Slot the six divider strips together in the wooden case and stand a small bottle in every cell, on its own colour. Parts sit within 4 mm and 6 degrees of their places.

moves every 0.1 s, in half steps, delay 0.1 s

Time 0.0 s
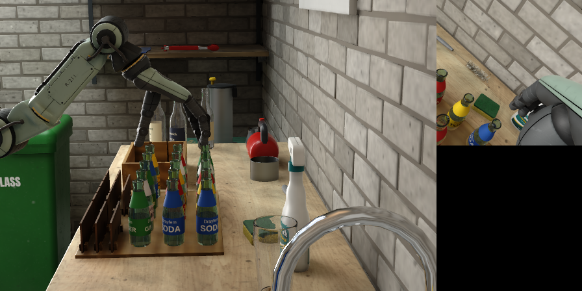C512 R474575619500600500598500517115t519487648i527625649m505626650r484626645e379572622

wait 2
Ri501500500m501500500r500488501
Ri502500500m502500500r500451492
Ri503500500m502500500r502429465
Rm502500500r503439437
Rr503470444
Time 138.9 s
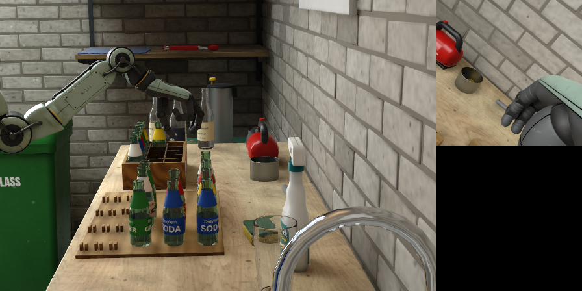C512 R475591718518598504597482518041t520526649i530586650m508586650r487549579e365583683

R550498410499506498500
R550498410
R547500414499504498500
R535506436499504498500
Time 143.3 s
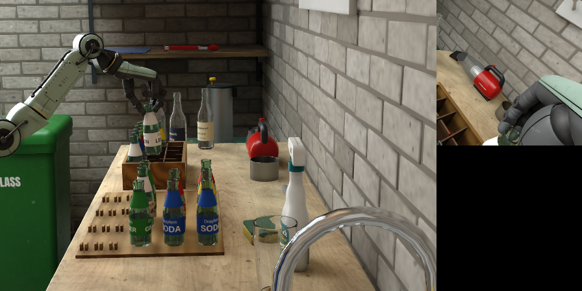C512 R447579746521597514587475542016t519538648i531572650m508574649r487551568e355587687

R495534496511500495500
R495538496
R498530497503500498500
R497520499
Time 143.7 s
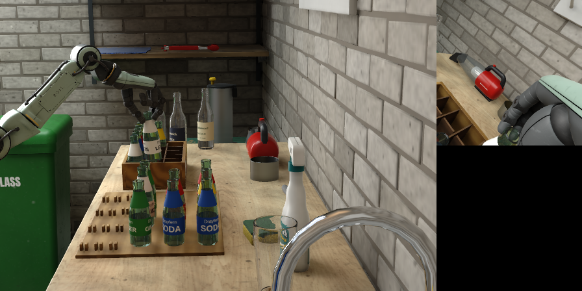C512 R447585745523595519587471541016t519538648i531572650m508574649r487551568e349590684

R497512499
R501510502497500502500
R506518506493500504500t504519494
R513534513489500509500
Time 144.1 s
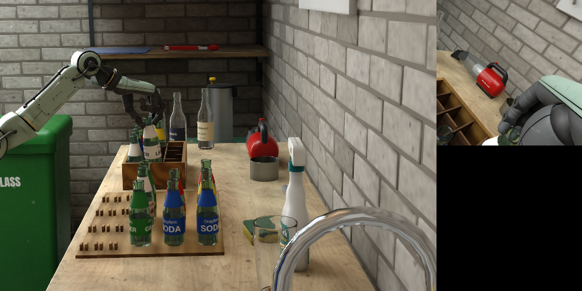C512 R447589746522596518587472541016t519538648i531572650m508574649r487551568e348590683

R516550518487500513500
R512552516489500509500
R507546507493500504500
R500530500
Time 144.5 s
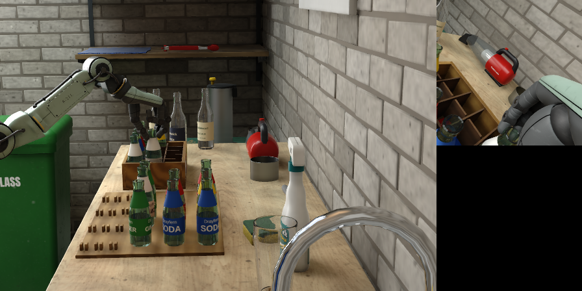C512 R450600749515598510589483543016t520538648i531572650m508574649r487551568e351589686

R496512498
R499502498
hold
hold
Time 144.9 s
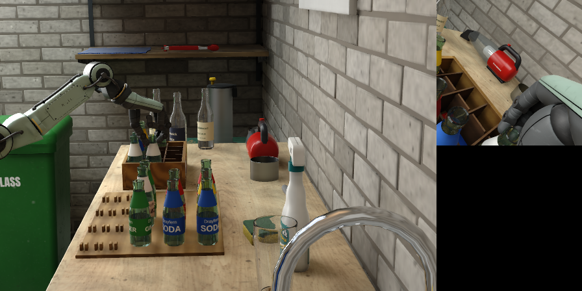C512 R449603748514598510589483543016t520538648i531572650m508574649r487551568e350589685

Ri498488495
Rt503515496i498491497m500495498
Rt501505499i499497499m500498499
Rt500499500i500501500m500501500
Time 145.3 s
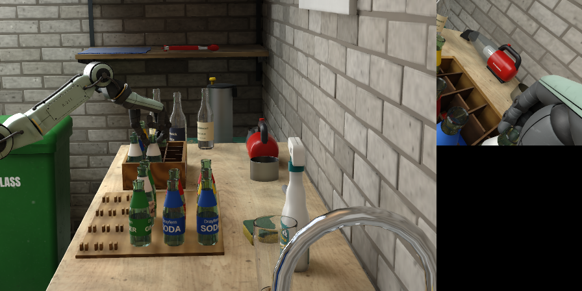C512 R450603748514598510589483543016t520538648i531572650m508574649r487551568e350589685

R500498500
R500496500t500499500i500501500m500501500
Ri500501500m500501500
R500492500t500498500i500503500m500503500
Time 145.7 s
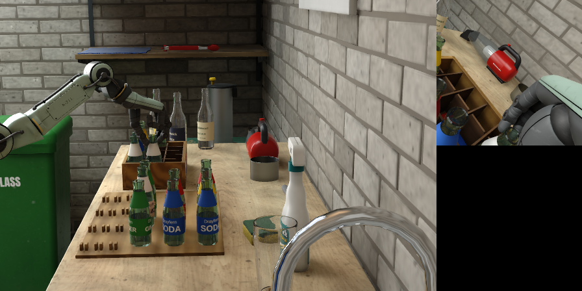C512 R450602748514598510589483543020t519535649i531574650m508575649r487551568e350589685

R498476501t500493500i500509500m500508500r500499503
R501460497t500490500i500512500m500510500r500499506
R511454476500504500500t500492500i500509500m500509501r500499506
R524458455500508500500t500496500m500504501r500499507
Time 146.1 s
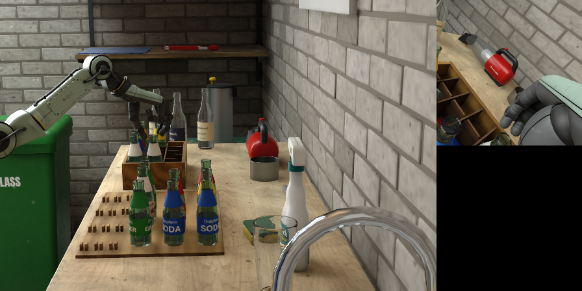C512 R450596748515598510589483543037t519528649i531584650m508584649r487550572e352588686

R538474432500510500500r500499506
R546490415500512500500r500499505
R546498408498514501500
R546498408497516499500
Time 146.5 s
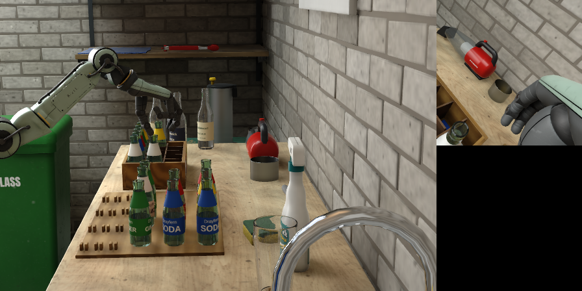C512 R457591734516598509592482536042t519526649i531587650m508586650r487549578e357587683

R545498410499516498500
R546498412499514498500
R548498411499514498500
R547498409499516498500
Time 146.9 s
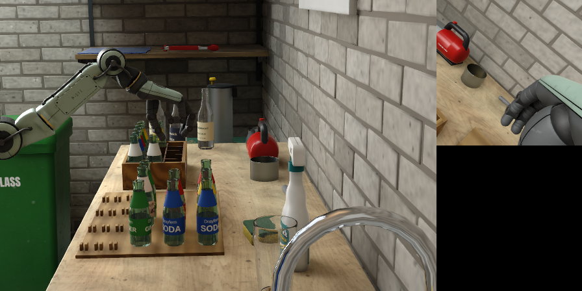C512 R469591711517598506595482524042t519526649i531587650m508586650r487549579e361586678

R547500409497516499500
R547498409497514499500
R547498409499514498500
R545498410499514498500
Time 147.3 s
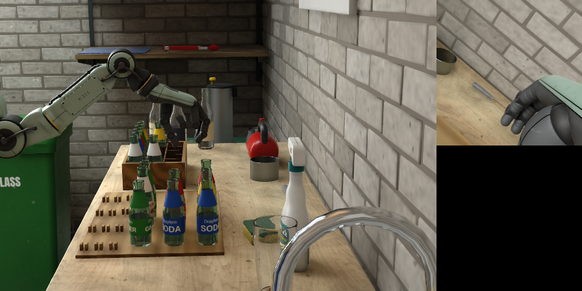C512 R478591693517598504597482515042t519526649i531587650m508586650r487549579e366584672

R545496410498514497500
R544498416498514497500
R533506437499512498500
R519512460497508499500
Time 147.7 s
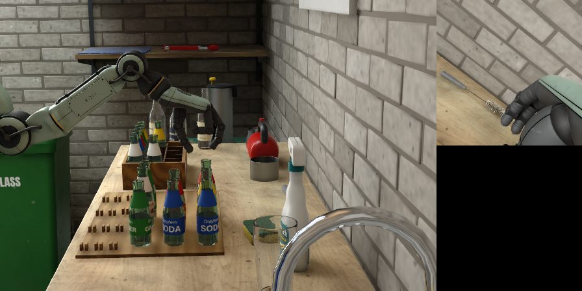C512 R490591671519598501598481503042t519526649i531587650m508586650r487549579e373581666

R508510483497504499500
hold
R498500501
hold
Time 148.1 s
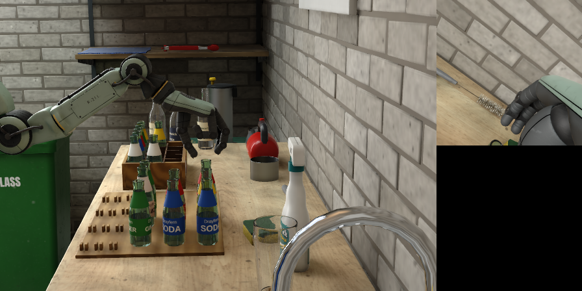C512 R491592667519598500598481501042t519526649i531587650m508586650r487549579e374580665

R500502500t500502500i500497500m500497500
R499512503500502500500t500505500i500493500m500494500
R499526503
R498534501t500504500i500493499m500494499
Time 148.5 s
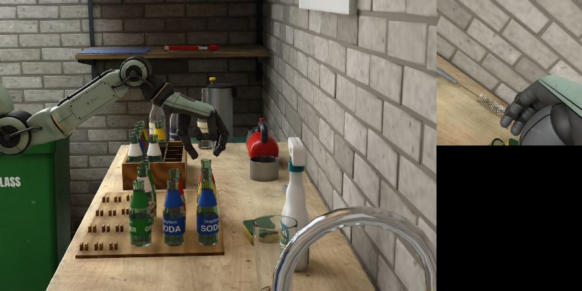C512 R491593668519598500598481500037t519527649i531584650m508584650r487549579e373580665

R500534500t500504500i500493499m500494499
R499532498t500504500i500494500m500495500
R497526499t500504500i500496500m500496500
R498514501t500504500i500496500m500496500
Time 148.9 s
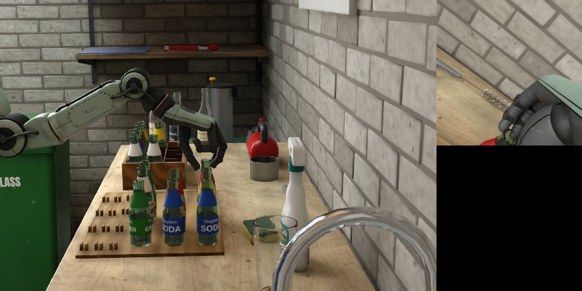C512 R491602668519598500598481500023t519533649i531575650m508576650r487549579e371582665

Rt500504500i500495500m500495500
R500500500t500500499i500495500m501500500
Rt501507498i499498499m500498499r500500499
Rt501515496i498495498m500495497r500500496
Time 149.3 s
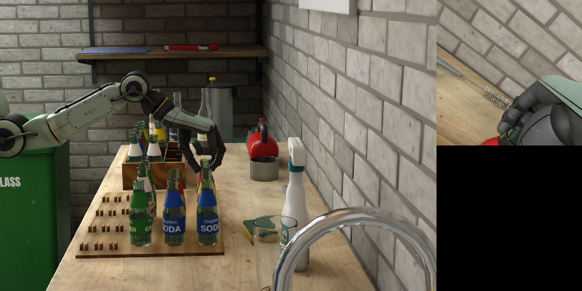C512 R491603668519598500598481500019t519534649i531571650m508574650r487549579e370582665

Rt502519495i498494497m499492497
Rt501513497i499494498m499494498r500500496
Rt501513497i499493498m499493498r500500497
Rr500500497
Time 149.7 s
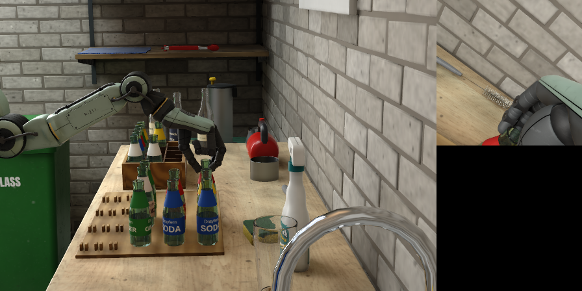C512 R491603668519598500598481500016t520537648i531572650m508573650r487549575e370582665

Rm500493497r500500497
Rt501514496r500501497
R501498502i499492497r500501497
Rt501515496r500501497
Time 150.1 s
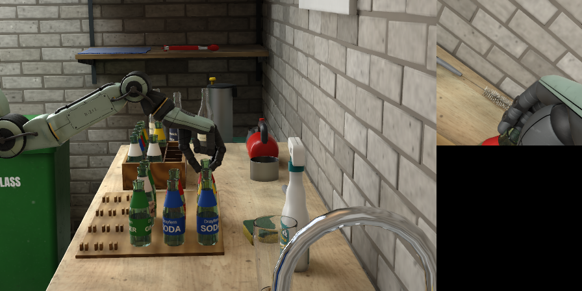C512 R491603668519598500598481500016t520537648i531572650m508573650r487549571e370582665

Rm500493497r500501497
hold
Rt501516495r499502499
R498486501t501517495m500492497
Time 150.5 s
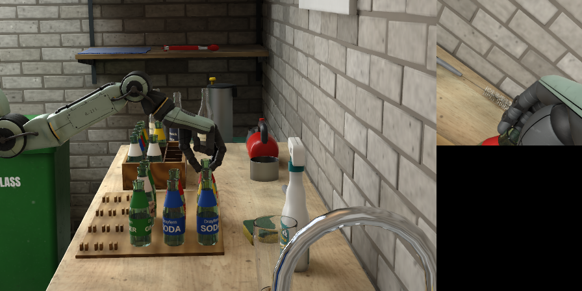C512 R491603668519598500598481500016t520537649i531571650m508573650r487551568e370582665

R496464505
R490446525502496499500i498492497
R476440555502492499500t501519494i498491497m499491496
R468440577502490499500
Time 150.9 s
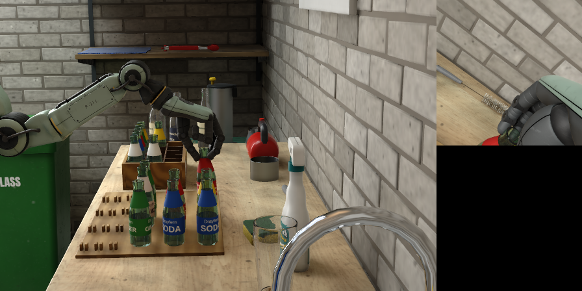C512 R490596670519598501598481501016t520537648i531571650m508573650r486552568e371582666

R464440582500490500500
R465440583500490500500
R467440582503490501500
R465440581503490501500
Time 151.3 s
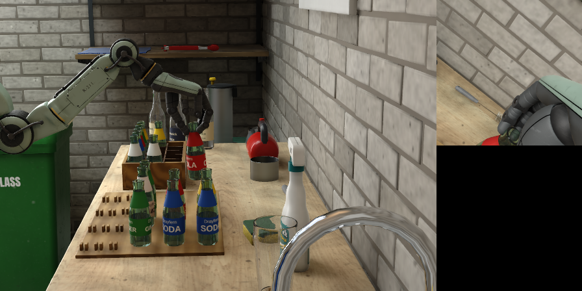C512 R482581690520598503597479509016t520537648i531571650m507573649r486552568e372581672

R464440582502490499500
R463442584502488499500
R464446586503488501500
R463452587503490501500
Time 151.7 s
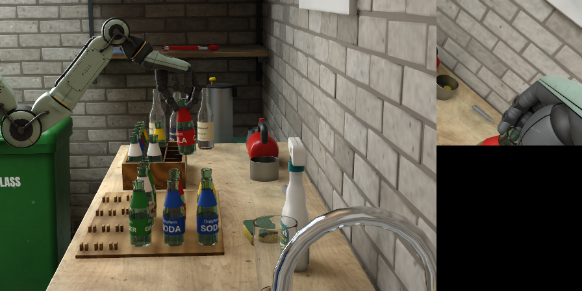C512 R475570706521598505596478516016t520537648i531571650m507573649r486552568e374579679

R462462590502490499500
R461470593502488499500
R460478594500488500500
R459488596502488499500
